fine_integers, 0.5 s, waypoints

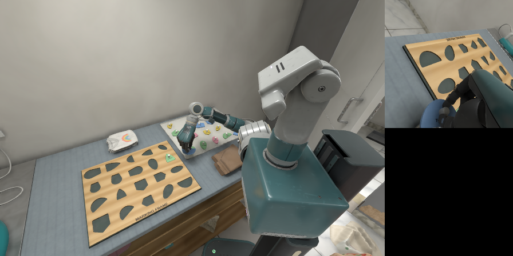R 317 -358 87, -2 -1 -100, 44 90 -2, 2, tips 15 33 124, 17 56 126, 6 45 64, -10 42 58, -22 41 52. Base. Camera 246 315 735, 6 -80 -60, -100 -9 2
31707,-35790,8682,-7088,-30468,269,250,1472,3294,12431,1685,5607,12567,641,4481,6427,-1040,4198,5763,-2153,4111,5236,0,0,0

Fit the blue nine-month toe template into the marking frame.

31292,-22062,6815,1987,-31205,147,0,1671,4193,12231,1704,4869,12362,638,4478,6411,-1067,4225,5728,-2061,4015,5306,0,1,2
